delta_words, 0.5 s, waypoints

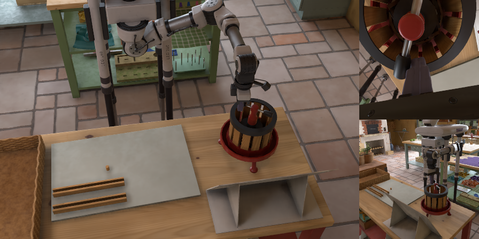R 243 1182 1133, 2 100 0, -2 0 -100, 0. Base. Camera 1439, 0 74 67, 100 0 0

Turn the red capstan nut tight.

R right 35 away 55 ccw 15 tipleft 1 B500500500
